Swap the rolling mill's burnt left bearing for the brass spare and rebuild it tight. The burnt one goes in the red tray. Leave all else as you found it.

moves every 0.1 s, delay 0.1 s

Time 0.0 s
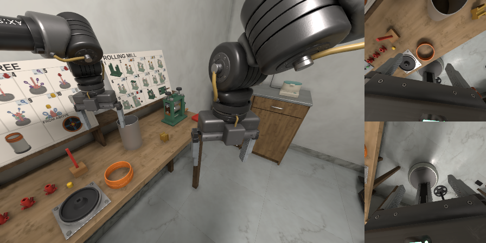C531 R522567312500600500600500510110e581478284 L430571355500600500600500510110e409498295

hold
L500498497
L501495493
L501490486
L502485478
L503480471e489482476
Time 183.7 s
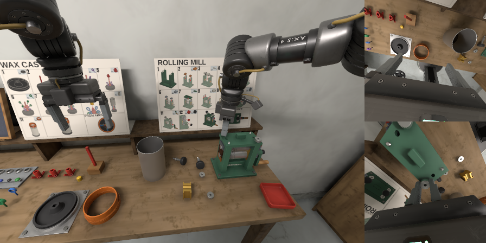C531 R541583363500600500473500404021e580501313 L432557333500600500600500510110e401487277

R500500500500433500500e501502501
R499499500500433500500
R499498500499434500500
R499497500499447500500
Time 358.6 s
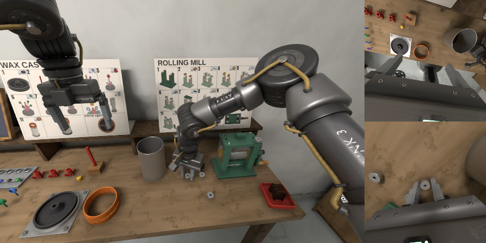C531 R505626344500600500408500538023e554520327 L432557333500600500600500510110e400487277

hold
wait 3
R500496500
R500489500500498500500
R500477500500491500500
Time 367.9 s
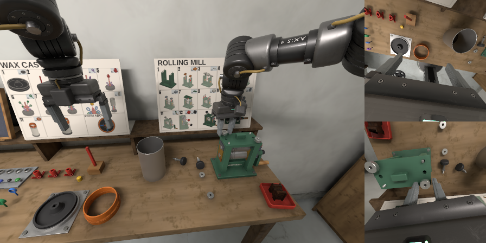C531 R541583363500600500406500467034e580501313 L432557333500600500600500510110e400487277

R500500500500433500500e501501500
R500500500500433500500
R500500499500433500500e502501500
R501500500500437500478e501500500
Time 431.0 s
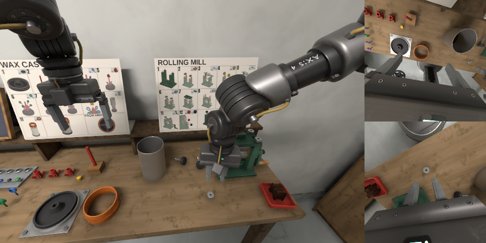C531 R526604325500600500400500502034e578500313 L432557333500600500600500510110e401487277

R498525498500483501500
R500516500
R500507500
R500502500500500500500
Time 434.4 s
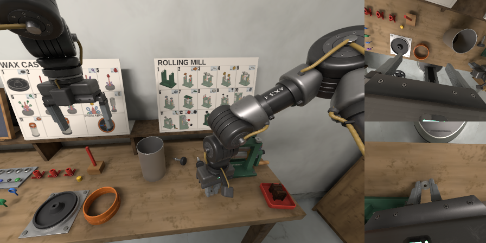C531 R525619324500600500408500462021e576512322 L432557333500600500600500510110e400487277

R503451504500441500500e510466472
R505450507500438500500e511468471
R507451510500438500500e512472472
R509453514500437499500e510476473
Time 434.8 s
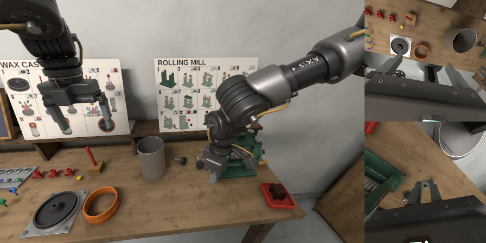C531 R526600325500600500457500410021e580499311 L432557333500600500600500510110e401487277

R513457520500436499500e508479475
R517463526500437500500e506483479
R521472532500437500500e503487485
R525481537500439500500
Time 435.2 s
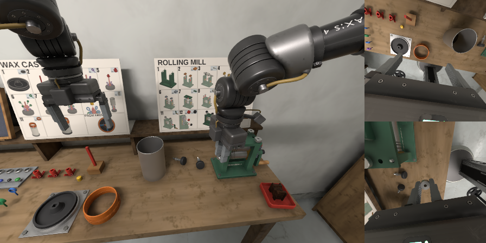C531 R532581334499600500549500413021e584489300 L432557333500600500600500510110e401487277

R524491536500447499500e501503503
R521497532500459499500e501506507
R515503523500474499500
R510507514501487499500
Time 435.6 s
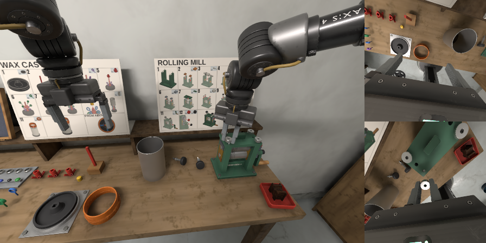C531 R540578346500600500590500456021e585490301 L432557333500600500600500510110e400487277

R504507505501495500500
hold
R500500500
hold
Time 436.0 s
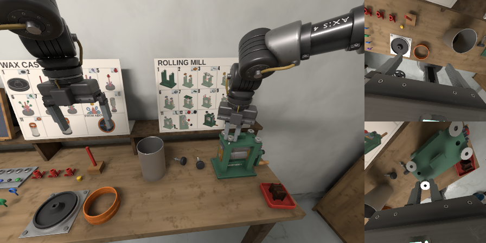C531 R543580350500600500594500467021e585492303 L432557333500600500600500510110e400487277

hold
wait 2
R500504500
R500509500
R500510500
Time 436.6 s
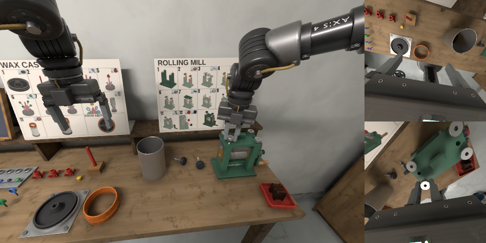C531 R542580350500600500594500467021e585492303 L432557333500600500600500510110e400487277

R500508500
hold
hold
hold
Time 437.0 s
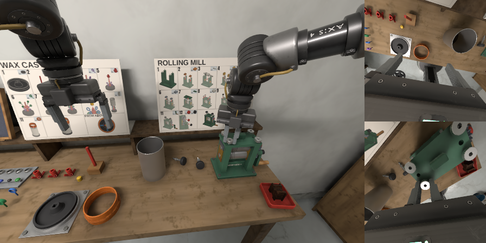C531 R542583350500600500594500467021e585493305 L432557333500600500600500510110e400487277

R500502500500525500500e507510507
R500502499500550500500
R500502499500565500500
R500502499500567500500
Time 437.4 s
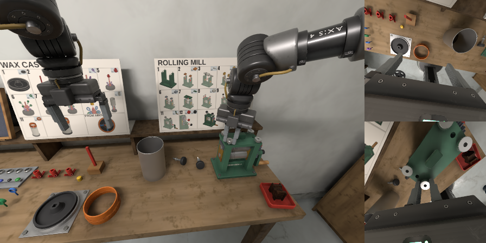C531 R543583350500600501580500440021e587496306 L432557333500600500600500510110e400487277

R499502500500568501500
R499502500500567501500
R499502500500568501500e504507505
R499502500500567500500
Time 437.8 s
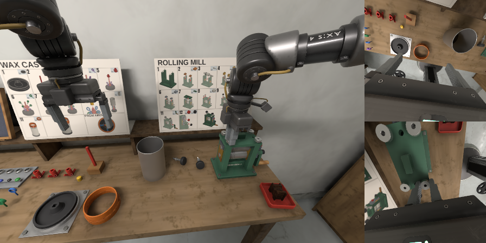C531 R543583350500600500504500400021e590500309 L432557333500600500600500510110e400487277

R499502500500567500500
R499502500500568500500e505509506
R500502501500567500500e503504503
R500502501501567500500e501501500
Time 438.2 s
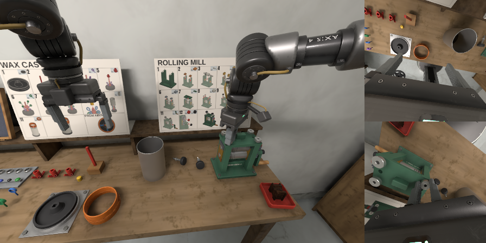C531 R542583349500600500424500435021e591502311 L432557333500600500600500510110e400487277

R500502501501567500500e500498498
R500502501500568500500
R500502501500568500500e500500501
R500502501500568500500e500499499
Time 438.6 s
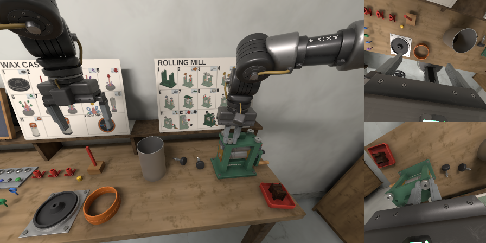C531 R542583350500600500402500518021e591502311 L432557333500600500600500510110e400487277

R500501501500568500500
R500501501500568500500e501501500
R501501501500568500500e501500500
R501501500500568500500
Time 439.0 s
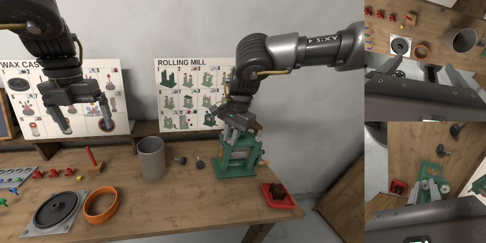C531 R542583349500600500453500588021e591502311 L432557333500600500600500510110e400487277

R501502500500567500500e500499499
R501502500500567500500
R501502500500567500500e500500500
R501502500500567500500e500499499
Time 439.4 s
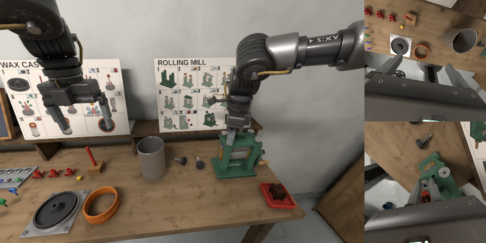C531 R542583350500600500541500591021e591502311 L432557333500600500600500510110e400487277

R501501500500567500500
R501501500500563500500e501503502
R500501499500542500500
hold
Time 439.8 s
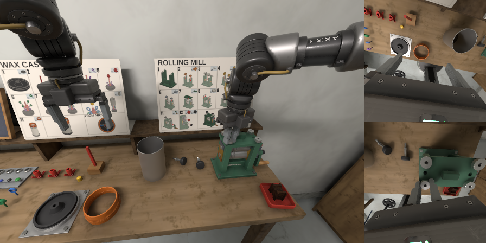C531 R542583350500600500596500526021e591503311 L432557333500600500600500510110e401487277

R500501499
hold
hold
R500501499500500500513
hold
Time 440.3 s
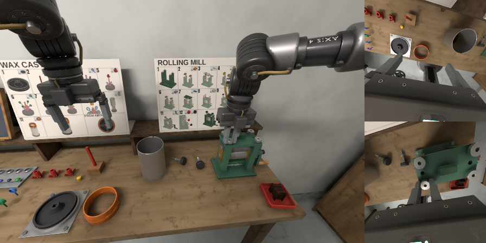C531 R542583350500600500600500510021e591503311 L432557333500600500600500510110e400487277

hold
hold
R500500500
hold
R500500500500486500500
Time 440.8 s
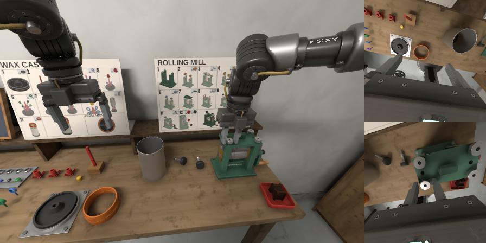C531 R542584349500600500600500510034e591503311 L432557333500600500600500510110e400487277

R500499500500462500500
R500498500500442500500e496492495
R500498500500434500500
R500499500500433499500e494489493
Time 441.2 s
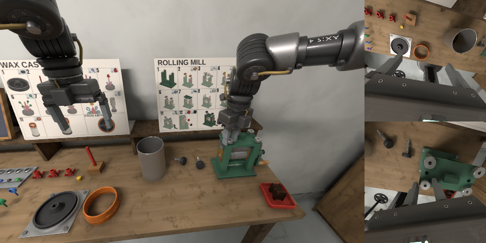C531 R542583350500600500581500559034e591502311 L432557333500600500600500510110e400487277

R500500500500433500500
R500500500500433500500
R500500500500433500500e499498498
R500500500500433500500
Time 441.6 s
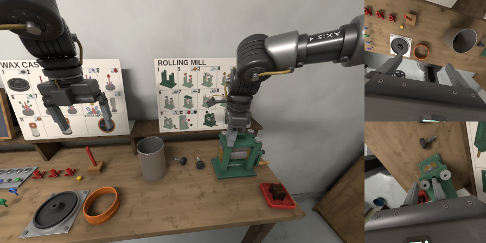C531 R542583350500600500504500600034e589499308 L432557333500600500600500510110e400487277

R500500500500434500500e500500500
R500500500500434500500
R500500499500433500500
R500500499500433500500e501502501
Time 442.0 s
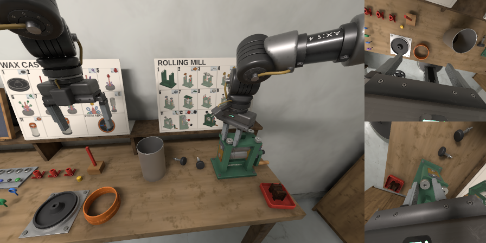C531 R542583350500600500425500566034e589498308 L432557333500600500600500510110e400487277

R500499500501433500500
R501500501500434500500e503504502
R501500500500433500500
R500500499500433500500
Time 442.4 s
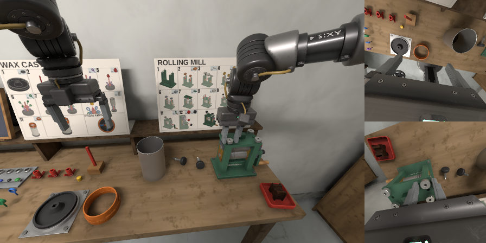C531 R542583350500600500402500482034e589498308 L432557333500600500600500510110e400487277

R500500500500433500500e501501501
R499499500500433500500
R500500500500433500500e501502502
R500500500500434500500
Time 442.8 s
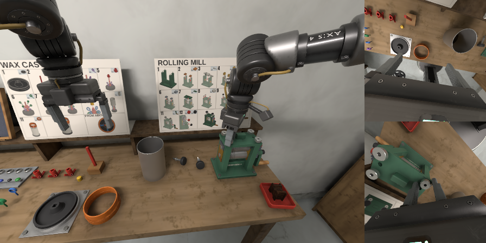C531 R542583350500600500453500412034e589498308 L432557333500600500600500510110e400487277

R500500500500433500500e499499499
R500500500500446500478e500500500
R500500500500470500500
R500500500
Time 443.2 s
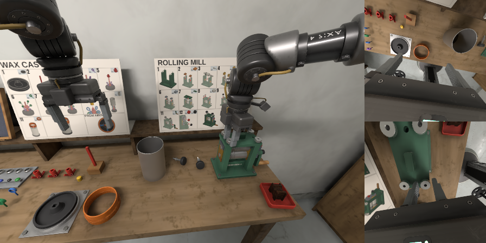C531 R542583350500600500530500404034e589498308 L432557333500600500600500510110e400487277

hold
R500500500500500500500
hold
R500500500500513500500
R500500500500537500500
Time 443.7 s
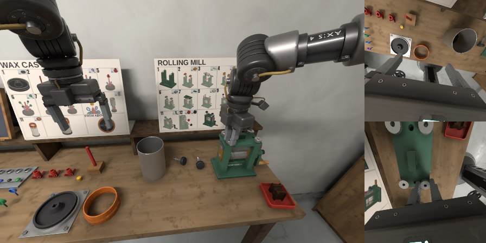C531 R543583350500600500532500405022e589498308 L432557333500600500600500510110e400487277

R500500500500558500500
R500500500500566500500
R500500500500567500500
R500500500500566500500e502504503
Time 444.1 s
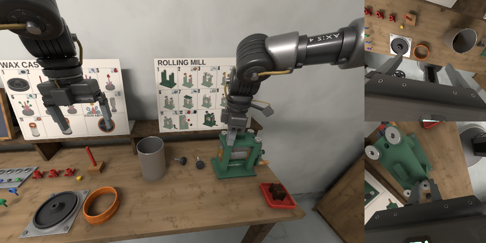C531 R542583349500600500460500408022e591502311 L432557333500600500600500510110e400487277

R500500500500567500500e499499499
R500500500500567500500
R500500500500568500500e500500500
R500500500500568500500e499498499
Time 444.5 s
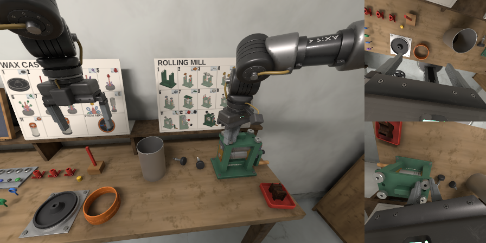C531 R543583349500600500403500474022e591503311 L432557333500600500600500510110e401487277

R500500501500567500500
R500500501500567500500e499498499
R500500501500567500500
R500500500501567500500e500500500
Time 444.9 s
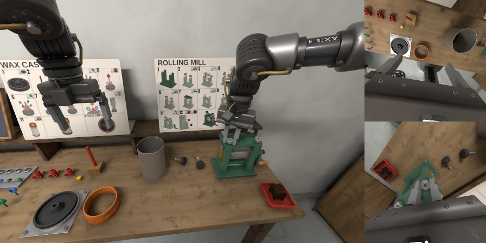C531 R542583350500600500414500550022e591503311 L432557333500600500600500510110e400487277

R500500500500567500500e499498498
R500500500500566500500
R500500500500567500500e500501501
R501500500500567500500e499499499
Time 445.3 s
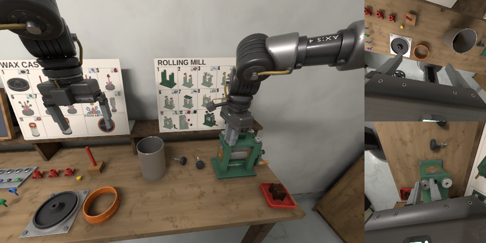C531 R542583350500600500486500599022e591502311 L432557333500600500600500510110e400487277

R501500500500567500500
R500500500500567500500e500501501
R500500500500567500500e499498500
R500500500500567500500
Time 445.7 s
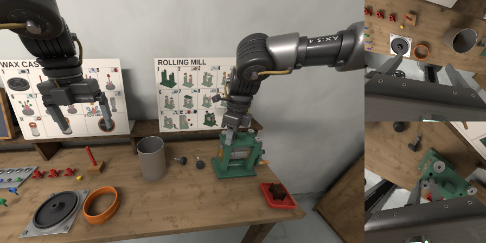C531 R542583350500600500576500564022e591502311 L432557333500600500600500510110e400487277

R500500500500553500500
R500500500500530500500
hold
hold
